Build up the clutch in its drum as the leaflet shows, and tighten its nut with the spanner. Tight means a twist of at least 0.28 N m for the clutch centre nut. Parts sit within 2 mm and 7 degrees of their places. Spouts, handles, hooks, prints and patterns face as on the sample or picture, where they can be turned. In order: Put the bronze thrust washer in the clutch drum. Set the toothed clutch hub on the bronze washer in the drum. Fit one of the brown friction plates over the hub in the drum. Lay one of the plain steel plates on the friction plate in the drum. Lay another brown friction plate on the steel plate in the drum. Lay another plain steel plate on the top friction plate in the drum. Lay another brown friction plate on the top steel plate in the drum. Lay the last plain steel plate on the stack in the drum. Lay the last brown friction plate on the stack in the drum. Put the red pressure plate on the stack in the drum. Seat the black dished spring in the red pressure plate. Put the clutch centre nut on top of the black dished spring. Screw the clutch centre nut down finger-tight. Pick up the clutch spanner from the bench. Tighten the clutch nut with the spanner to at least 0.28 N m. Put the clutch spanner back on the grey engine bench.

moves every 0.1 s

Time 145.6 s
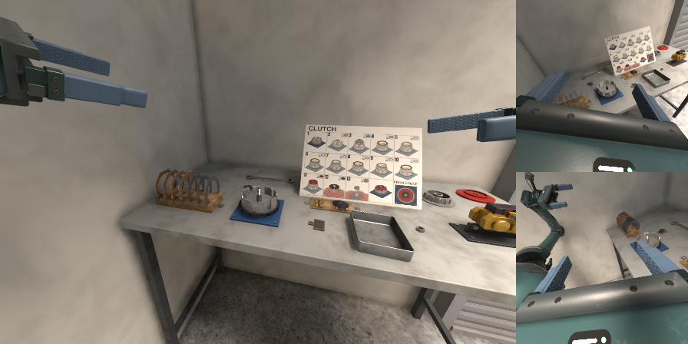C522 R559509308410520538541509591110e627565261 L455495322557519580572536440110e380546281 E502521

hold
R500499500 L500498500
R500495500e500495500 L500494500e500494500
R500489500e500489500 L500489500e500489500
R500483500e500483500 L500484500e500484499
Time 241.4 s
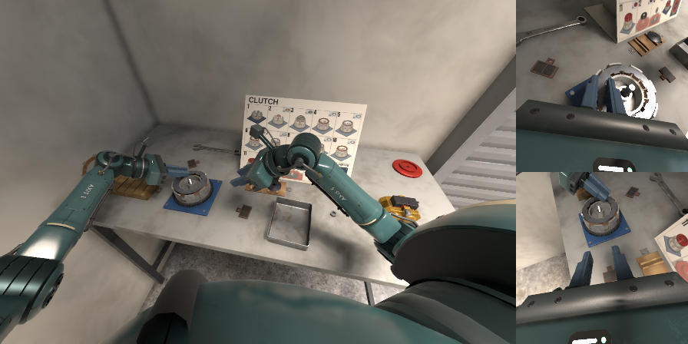C544 R485595341429564528537500593033e579600295 L438615370571555544553499415014e409582272 E481544

L500500500
hold
hold
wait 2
L500495500
L499489500501500502503
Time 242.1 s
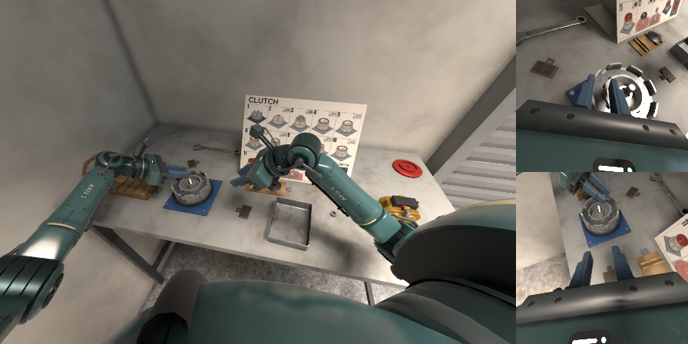C544 R485595341429564528537500593033e579600295 L438615370571555544553499415024e408582272 E481544

L495483501504499507500
L490482501507498512500
L480487501508498515500
L471495500508498516500
L466498501508497516500
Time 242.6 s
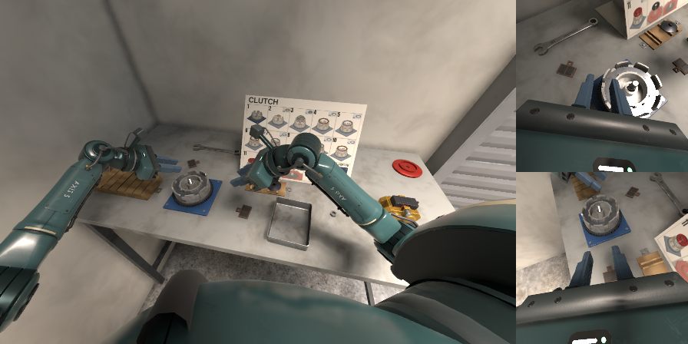C544 R485595341429564528537500593033e579600295 L430608371557563552554520418027e401580267 E481544

L465500501509497516500
L465499501509498516500e488500488
L465499500508498516500e490501488
L465499500508497516500
L465499500508497517500
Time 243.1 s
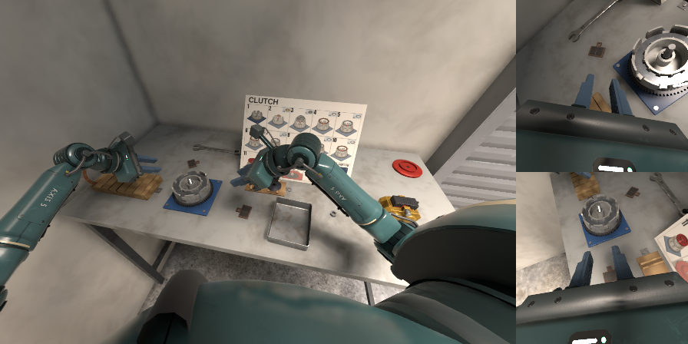C544 R485595341429564528537500593033e579600295 L412607371535567565548547426027e395580261 E481544

L465499500509497517500
L465497501509497516500
L465498500508498516500
L465498500508498516500
L465498500509497516500
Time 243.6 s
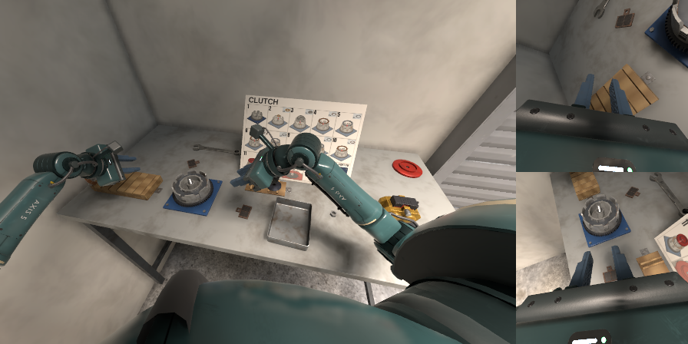C544 R485595341429564528537500593033e579600295 L394606371513563576533570437027e389579255 E481544

L465497500509497516500
L466496500509497517500
L465496500508497517500
L466497500508497516500
L465497500508497516500
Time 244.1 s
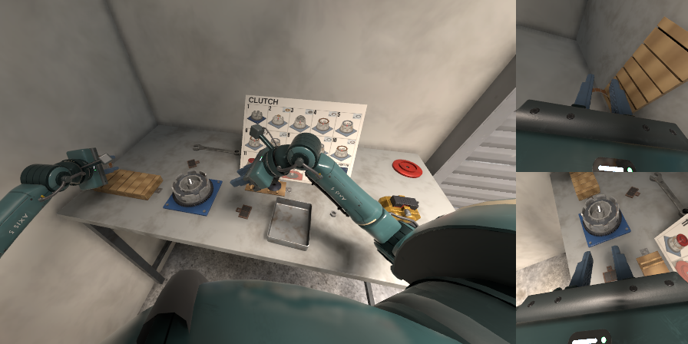C544 R485595341429564528537500593033e579600295 L376604372491551585513586450027e386579250 E481544

L466497499509498516500
L468496499508498516500
L475497499506498512500
L484498500504498508500
L492498500503499504500
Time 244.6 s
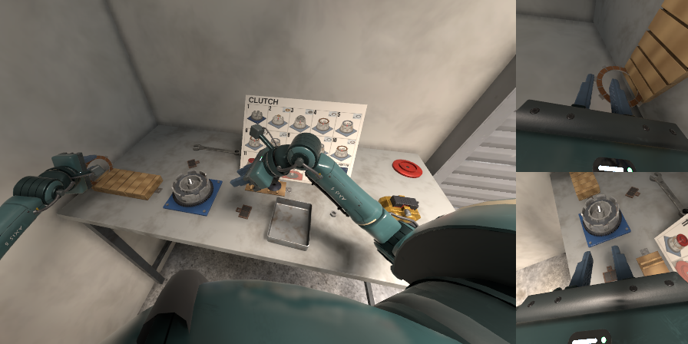C544 R485595341429564528537500593033e579600295 L362603371478537590494592461027e386581247 E481544

L497499500
hold
hold
L499501504
L498502509
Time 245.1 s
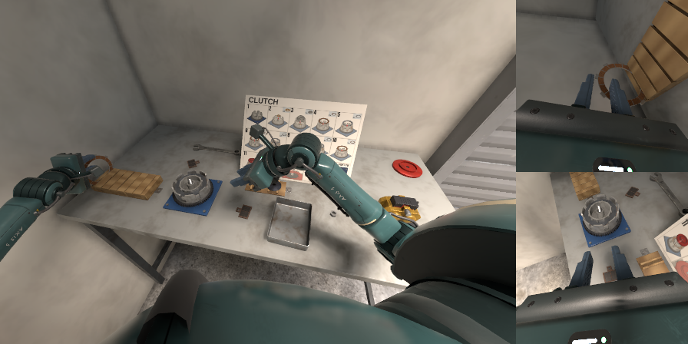C544 R485595341429564528537500593033e579600295 L361603372477535591493592462027e386581248 E481544

L496505515
L495507519
L493506519
L493505515
L494504511
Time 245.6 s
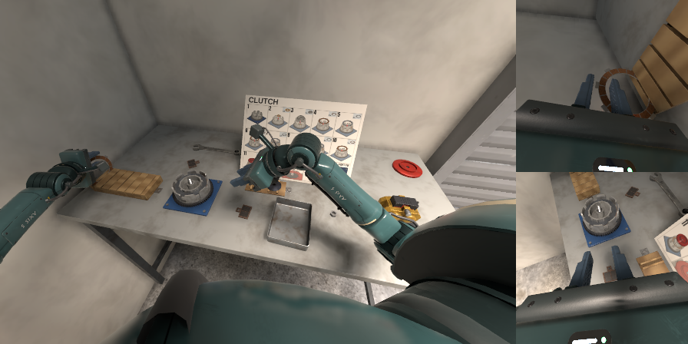C544 R485595341429564528537500593033e579600295 L358606380477535591493592463027e389576258 E481544

L495503507
L497501504
hold
hold
hold
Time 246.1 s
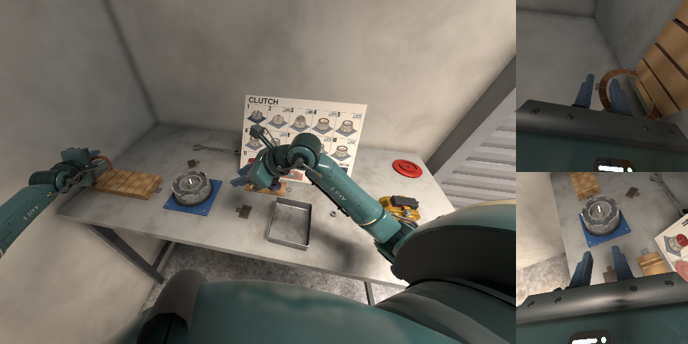C544 R485595341429564528537500593033e579600295 L357606382477535591493592462027e390573262 E481544

L500500500500500500473
hold
hold
hold
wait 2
L500494500
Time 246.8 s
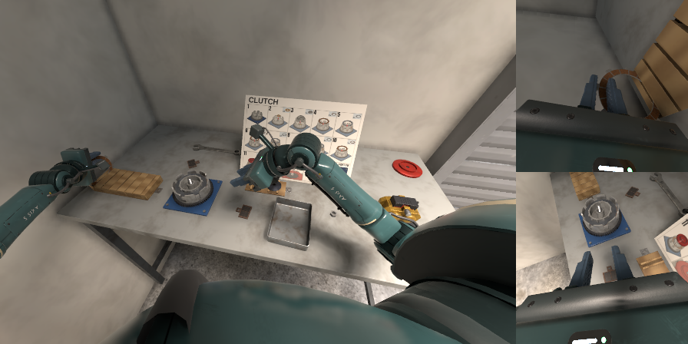C544 R485595341429564528537500593033e579600295 L357606382477535591493592462017e390573262 E481544

L500487500
L499477500
L501470500499501498500
L508470500497502492500
L518477498494503487500
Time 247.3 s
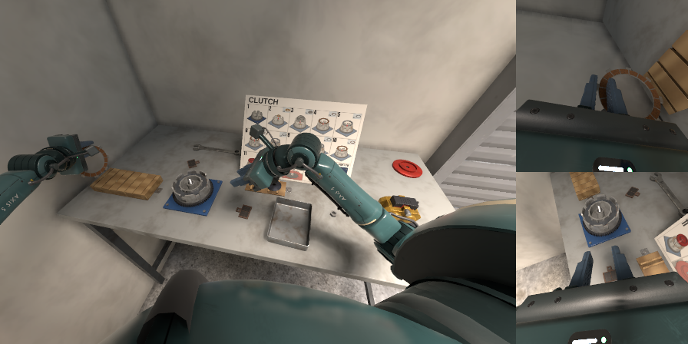C544 R485595341429564528537500593033e579600295 L359594382481539590499592460017e387569260 E481544

L531488497493504483500
L539496496493504482500
L544501495493504482500
L545501495492504482500
L544501495492504482500
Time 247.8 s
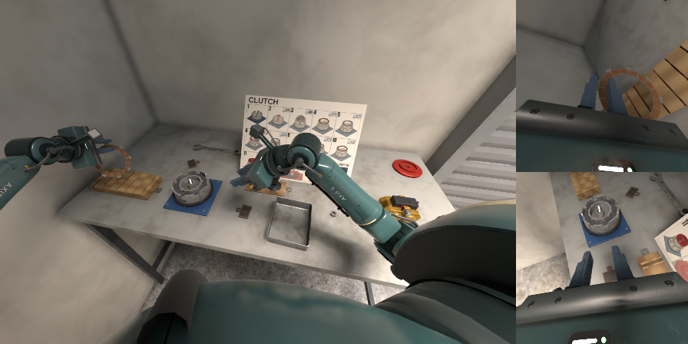C544 R485595341429564528537500593033e579600295 L379592380502554584523582447017e385568259 E481544

L544500496493504482500
L544500496493504482500
L545500495493504482500
L544499495492503482500
L545499495492504482500
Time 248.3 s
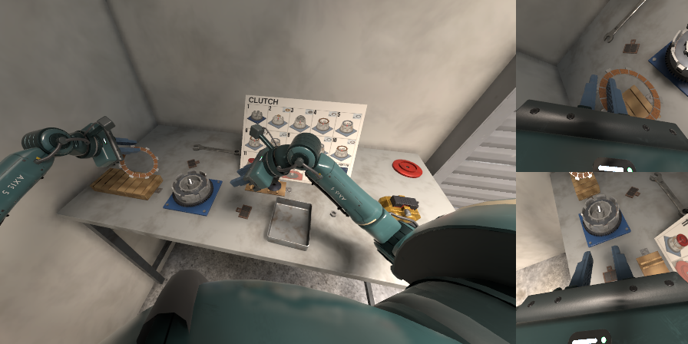C544 R485595341429564528537500593033e579600295 L402592377526560575543563435017e387569261 E481544

L545498495493504482500
L544499494493504482500
L543500495493504482500
L541501495493504482500e513511508
L537504496493503482500
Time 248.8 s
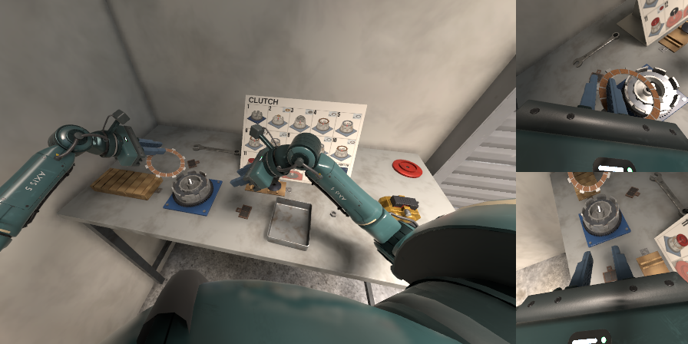C544 R485595341429564528537500593033e579600295 L425592374550557565555537425017e392572264 E481544

L532509496492503482500
L526515496492504482500
L522520496493504483500
L516524497494503483500
L511527497494503484500
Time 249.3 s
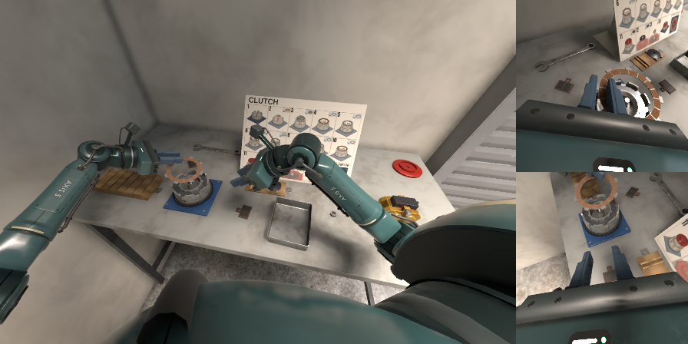C544 R485595341429564528537500593033e579600295 L436601372570546555557509418017e400579267 E481544

L505523499495503488500
L502516500496502492500
L501507500
hold
hold
hold
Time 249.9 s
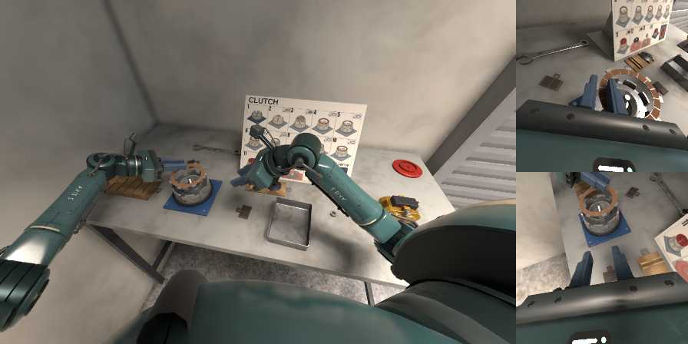C544 R485595341429564528537500593033e579600295 L437607372576541551556500417017e405581270 E481544

L499505499
L499510499
L500514499
L500514500
L500514500
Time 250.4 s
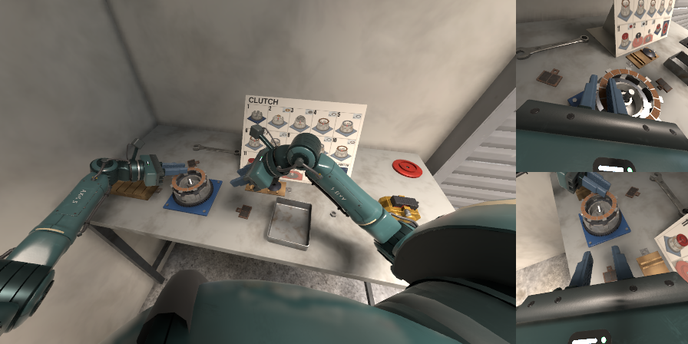C544 R485595341429564528537500593033e579600295 L437612372576541551556500417017e406582270 E481544

L500511500
L500507500
L500503500500501501510
L500500500500501500509
L500499500500500500500
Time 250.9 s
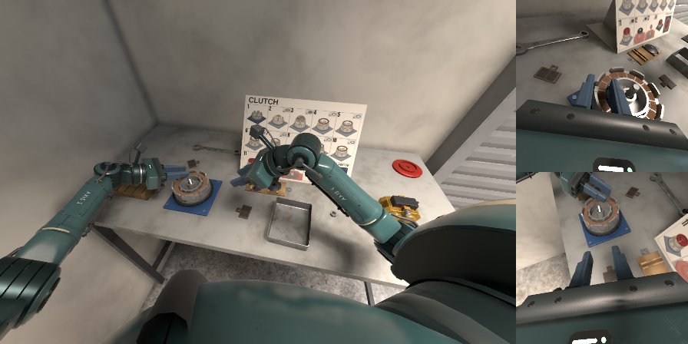C544 R485595341429564528537500593033e579600295 L437615372576541550555500416026e408582271 E481544

hold
hold
hold
R506501502500501500540 L500496500
R513501504500503500540 L499490499499501501500
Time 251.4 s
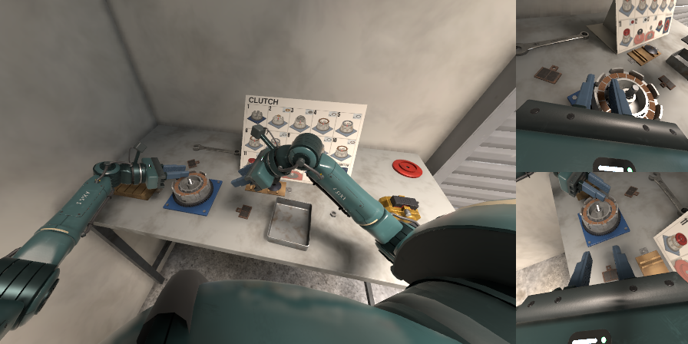C544 R487595341429564529538500593040e580600295 L437614372576541550555500417026e407582270 E481544

R525502508500506500540 L496482497499503502500
R536502511501508501535 L491477493498505504500
R547504515501511501500 L478479484497506506500
R553504517501512501500e534493474 L465483476497508507500
R555504518500513500500e532492473 L458487472497509507500
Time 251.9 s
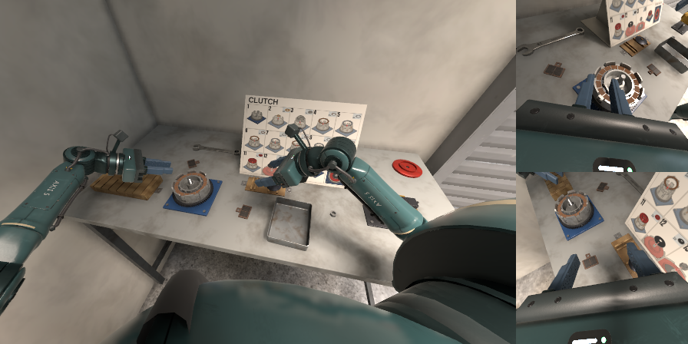C544 R509597348434563542553499585079e594597285 L426604364577550540546501411026e399576269 E481544

R556504518501513500500e529491472 L457486472496509507500
R556504518501513501500e526491471 L457487471496509507500
R556505517501513501500e521492471 L458487472496509507500
R555505517501512500500e516493474 L463488475497507506500
R556505518501513500500 L469490480497506506500
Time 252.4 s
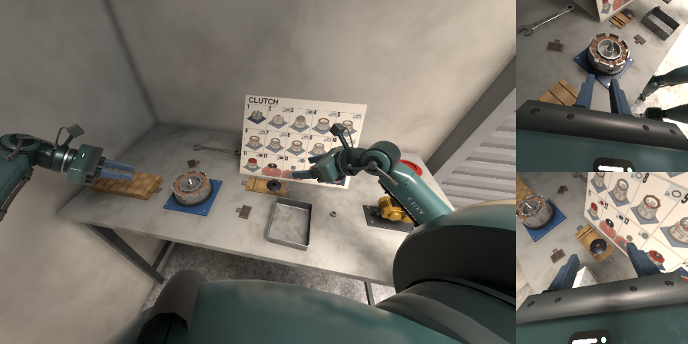C544 R539599357445562556571498570079e607593270 L405598350575561526533501406026e390567265 E481544

R557504518501513500500 L478494485498505504500
R557505518500513501500 L487496491499503502500
R557505518500513501500 L494498496499501501500
R556505518501513500500 L498499499
R556504518501513500500
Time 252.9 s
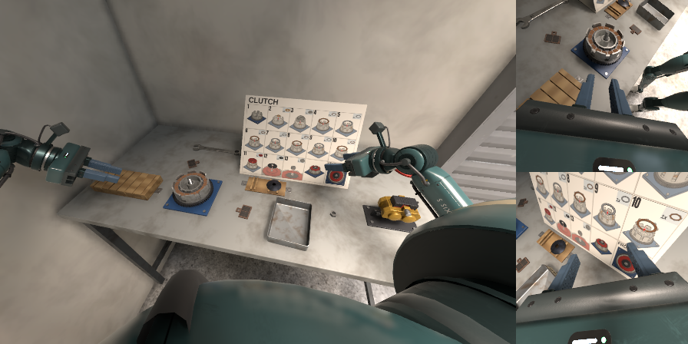C544 R568602366460561568585498552079e610591261 L400596347573564522529500404026e388563265 E481544

R557504518501513500500
R557505517501513500500
R557505517501513500500
R558504517501513500500
R558503517501513500500
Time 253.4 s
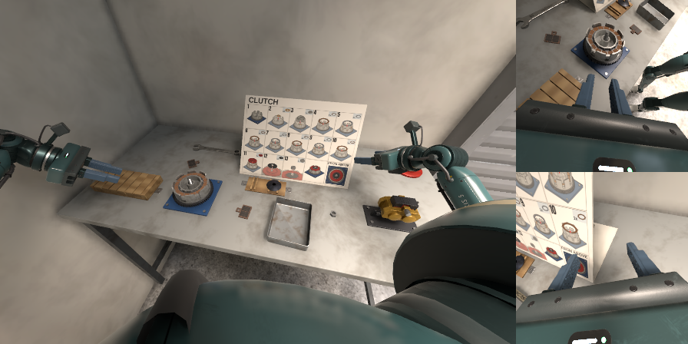C544 R599604374476560576595498531079e611590260 L400596347573564522529500404026e388563265 E481544

R557504517501514500500
R557505516501514501500
R558504516501513501500e501496514
R559504516500513500500e501494517
R558503516501513500500
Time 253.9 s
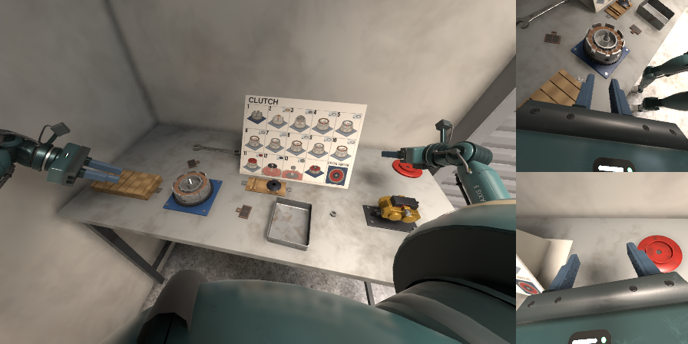C544 R629607382494559581600499509079e612588267 L400596347573564522529500404026e388563265 E481544

R558504515501513500500
R558504515501514500500
R556505515500514500500
R544512511500512500500
R530518507501510499500
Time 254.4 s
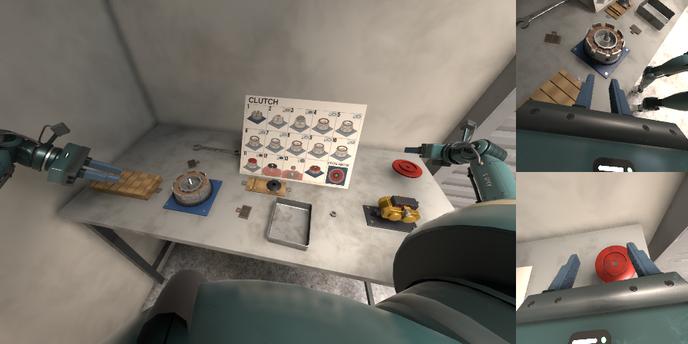C544 R655611389511558581599500487079e614581278 L400596347573564522529500404026e388563265 E481544

R515519503501508499500
R505515502500505500500
R501508501
hold
R500500500
hold
R500501500
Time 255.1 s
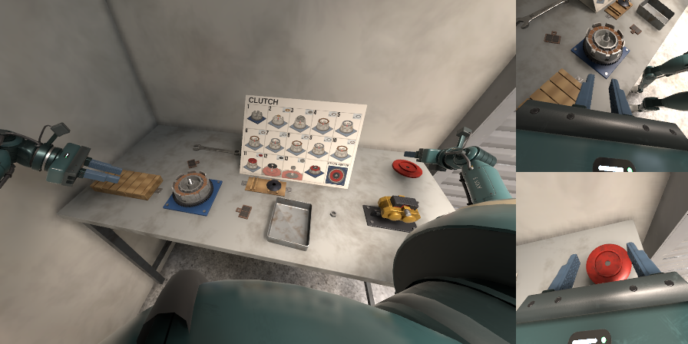C544 R657616389516558580598500481079e612582281 L400596347573564522529500404026e388563265 E481544

R500505498
R500511498
R501520501501501500500
R502525505
R503525508
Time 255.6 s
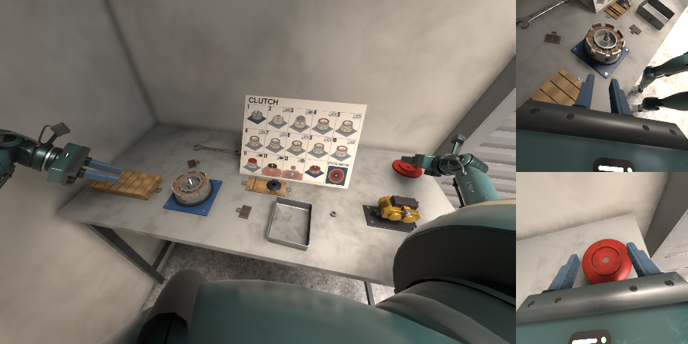C544 R658624390516557581598500480079e610584283 L400596347573564522529500404026e388563265 E481544

R504520510
R502516507
R501512503
R500507500
hold
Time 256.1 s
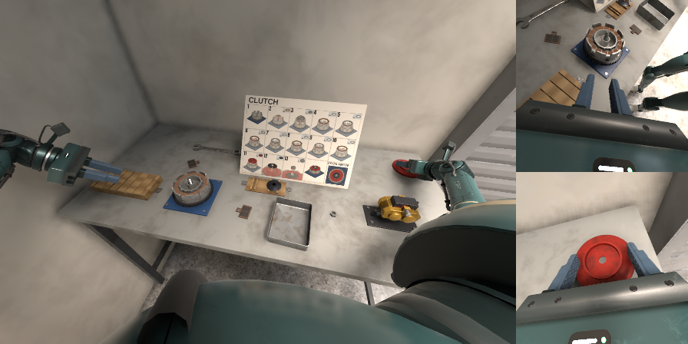C544 R658631393516557581598500480079e606583290 L400596347573564522529500404026e388563265 E481544

hold
hold
hold
R500500500500500500460
R500500500500500500460
R500500500500500500460
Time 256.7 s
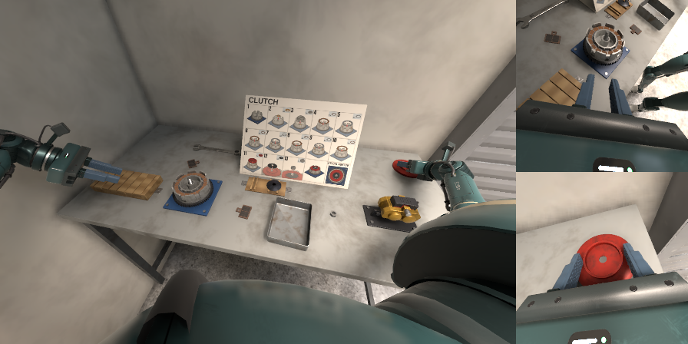C544 R658632393516557581598500480067e606583290 L400596347573564522529500404026e388563265 E481544

R501500500500500500460
R501500500500500500490
R500500500500500500490
R500500500500500500490
hold
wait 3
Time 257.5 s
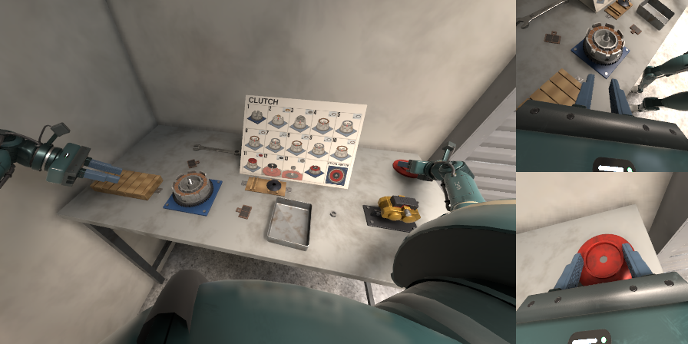C544 R659632393516557581598500480066e606583290 L400596347573564522529500404026e388563265 E481544

R500494500
R499487500
R496476498500499499500e508502486
R490469494500498500500e511504478
R478469485500497500500e513509464
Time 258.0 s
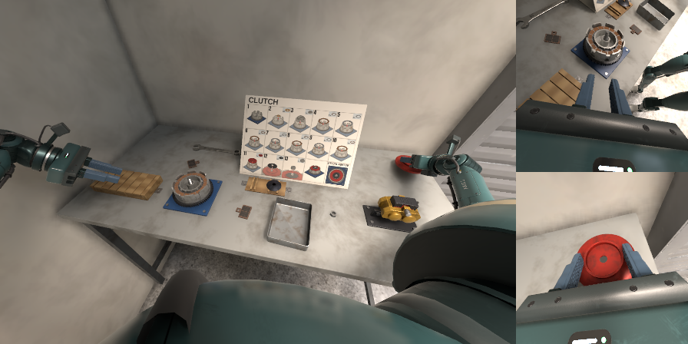C544 R657623391515557581598500481066e609584284 L400596347573564522529500404026e388563265 E481544

R465475476500495500500e511513455
R457478470500495500500e506514453
R456477469501495501500
R456477469501495501500
R456478468500495501500
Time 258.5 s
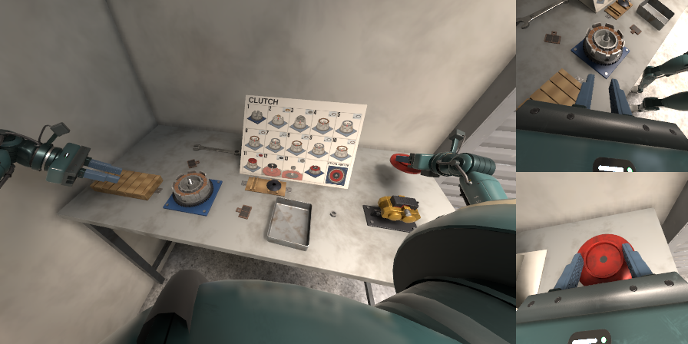C544 R637610377510557582599499489066e612590262 L400596347573564522529500404026e388563265 E481544

R457477468500495500500
R457477469500495500500
R457477469500495501500
R456477469500495501500
R454479471500494500500
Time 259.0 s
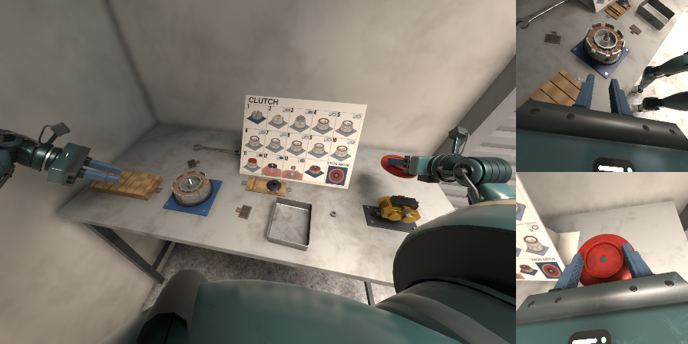C544 R615598360503558582600499496066e609593247 L400596347573564522529500404026e388563265 E481544

R451481474501493500500
R448484478500491501500
R445487482500490501500
R443490486500489500500
R441493490500488500500
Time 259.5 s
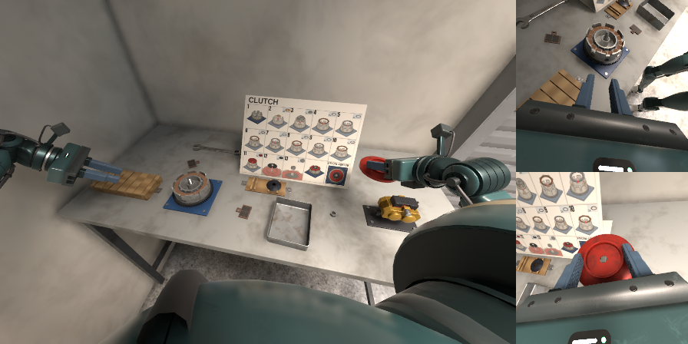C544 R588590350491557581599499511066e606595242 L400596347573564522529500404026e388563265 E481544

R441496495500487500500
R440499499500487500500
R441501502500487500500
R441503504500486500500
R441504504500486500500e501499534
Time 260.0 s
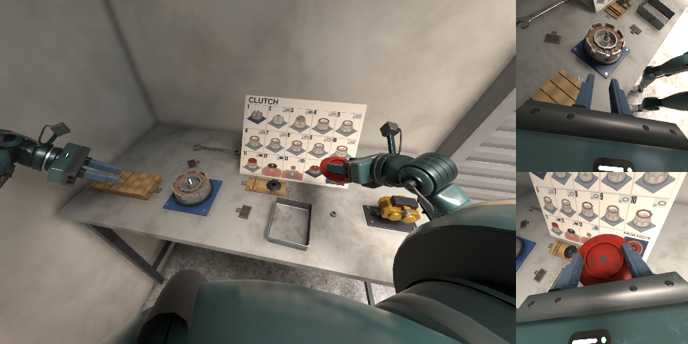C544 R557590350473558577594499533066e607596253 L400596347573564522529500404026e388563265 E481544

R441504505500486500500
R442504505500486500500
R442504505500486500500
R441504505500486500500
R441504505500486500500
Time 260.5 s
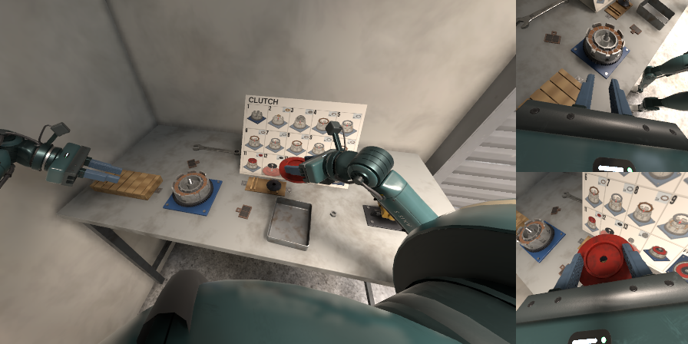C544 R527592352455558568583499555066e601597274 L400596347573564522529500404026e388563265 E481544

R441504505500486500500
R441504505500485500500
R442504505500486500500
R442504505500486501500
R441504505501486501500
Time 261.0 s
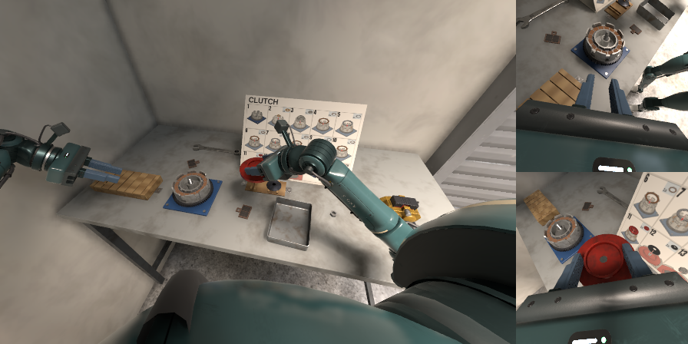C544 R496595355440558555567500574066e584601291 L400596347573564522529500404026e388563265 E481544

R441504504501486500500
R441504504500486500500
R441503505500486500500
R442503505500486500500
R442503504500486500500
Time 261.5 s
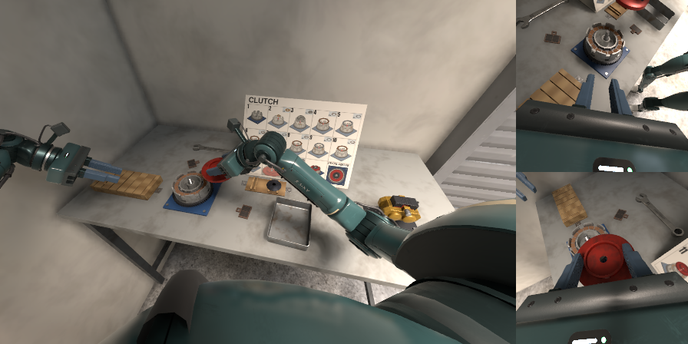C544 R466597357428558538546499589066e563599303 L400596347573564522529500404026e388563265 E481544

R443504504500486501500
R444505505500486501500
R456511504500487500500
R470516502500489500500
R485518501500492501500
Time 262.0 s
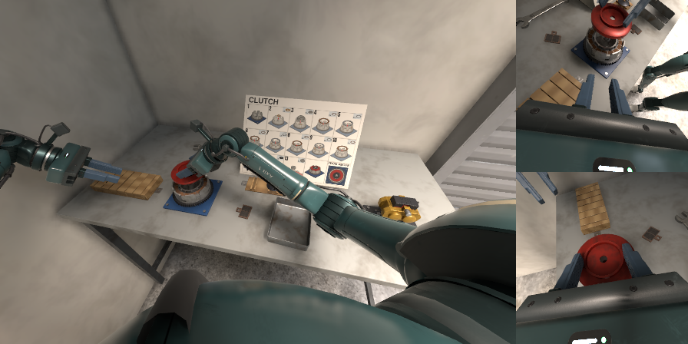C544 R442602359421558520524500597066e545593310 L400596347573564522529500404026e389563265 E481544

R494515500500495501500
R499509500
hold
hold
hold
R502501500499500502500
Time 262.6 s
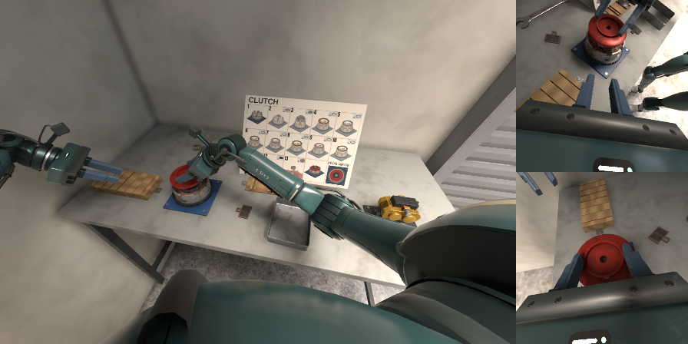C544 R440606359420558517520500598066e544593309 L400596347573564522529500404026e388563265 E481544

R504503500499500503500
R504506500499500502500
R501508500
R500509500
R499507500
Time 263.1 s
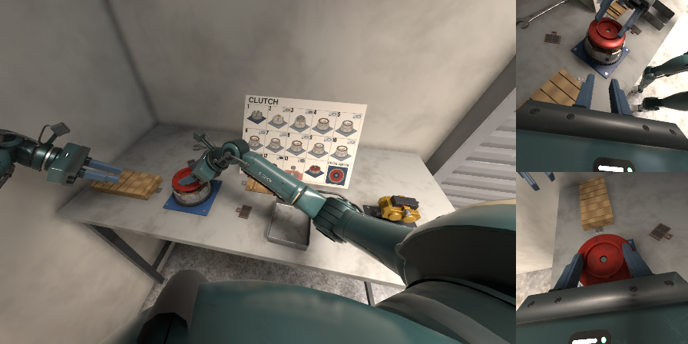C544 R441610359419556516520501598066e546595308 L400596347573564522529500404026e388563265 E481544

R500503500
hold
hold
R500504500
R500508500
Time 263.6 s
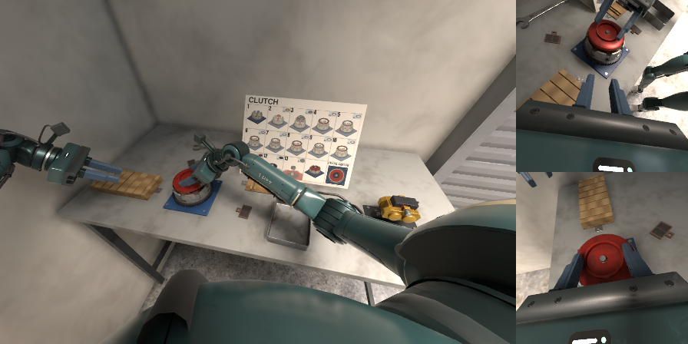C544 R441612359419556516520501598066e546595308 L400596347573564522529500404026e388563265 E481544

R500510500
R500509500e498504495
R500505500
R500502500500500500510
R501500500500500500509
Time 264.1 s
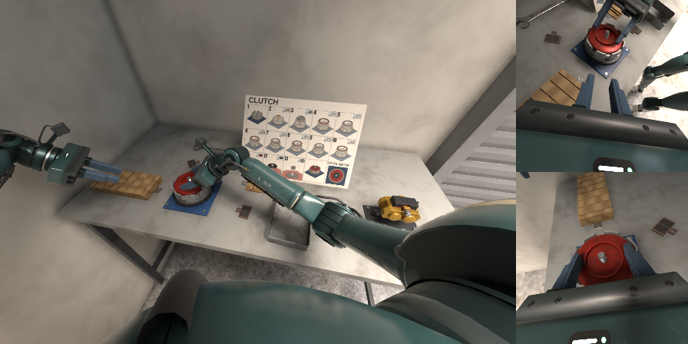C544 R441615359418556516520501598074e545596306 L400596347573564522529500404026e388563265 E481544

hold
hold
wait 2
R500495500
R501488500500501500494
R506481501499506499500
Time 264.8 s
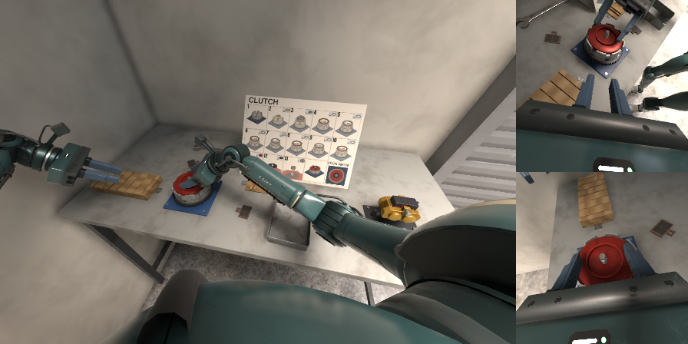C544 R441612359419556517521502598069e545596307 L400596347573564522529500404026e388563265 E481544

R515480502498511498500
R532489503498515497500
R547501503498517497500
R556507504497519496500e535515482
R556507504497519496500
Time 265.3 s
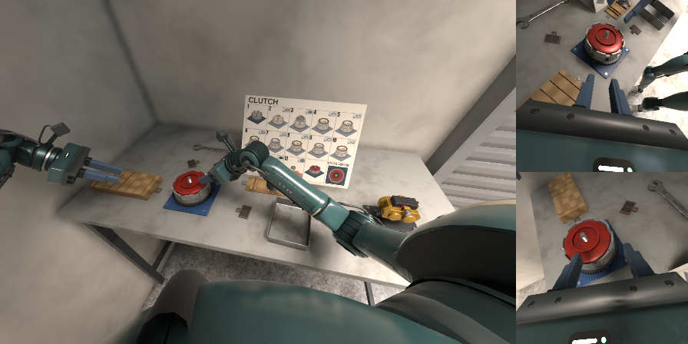C544 R462609360430562536549504587069e557600302 L400596347573564522529500404026e388563265 E481544

R556507504497519496500
R557508503498519496500
R557508503498519496500
R558508503497519496500
R557507503497519496500e525503481
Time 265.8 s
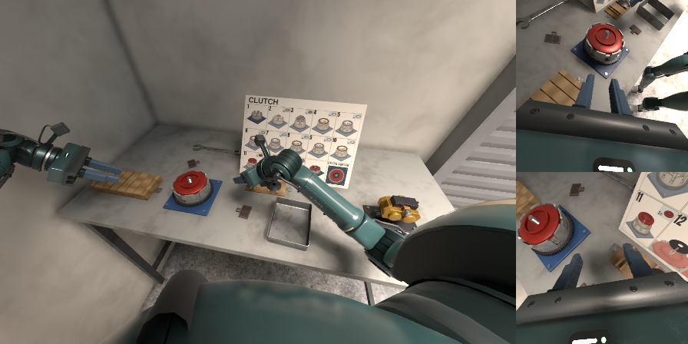C544 R493613362451568554576503565069e574604293 L400596347573564522529500404026e388563265 E481544

R557507503497519496500e522503481
R552507503497517496500
R545506502498515496500
R533504502499511497500
R520503501499507498500
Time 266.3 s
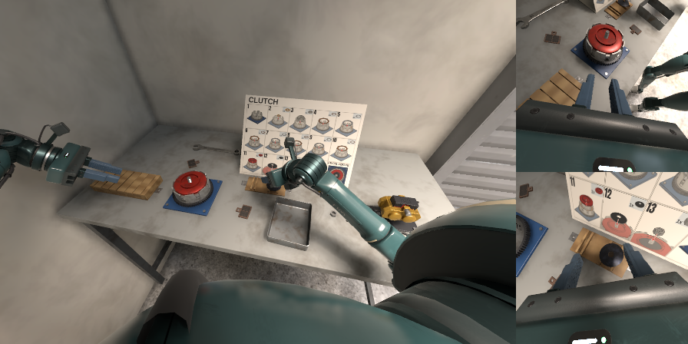C544 R515615363470573562590500544069e584604285 L400596347573564522529500404026e388563265 E481544

R510502501
hold
hold
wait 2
R499504502
R499510504
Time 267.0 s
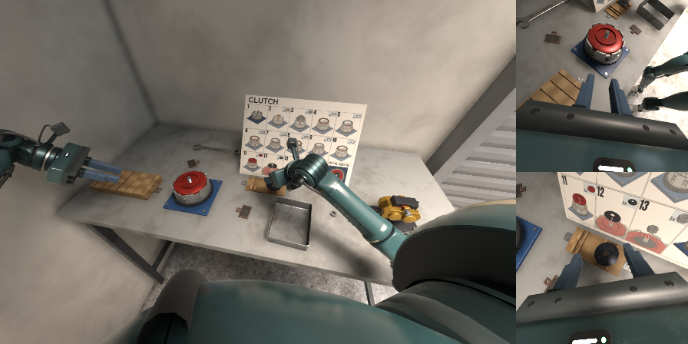C544 R517617363471573562591500542069e585604284 L400596347573564522529500404026e388563265 E481544

R498518508
R497523510500501500500
R497523510
R497520508
R498516505
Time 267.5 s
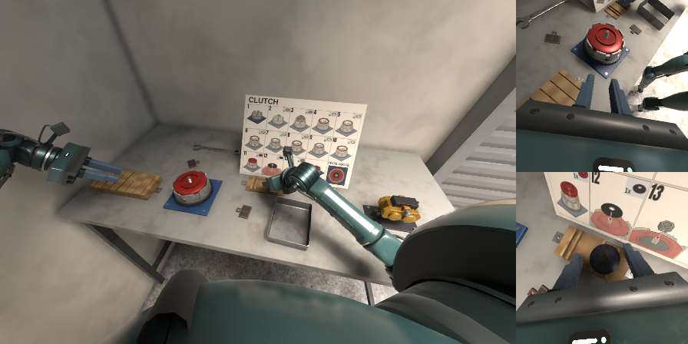C544 R515628368472573562591500541069e583605283 L400596347573564522529500404026e388563265 E481544

R499512502
R500506500
hold
R500500500
R500500500500500500460
R500500500500500500460
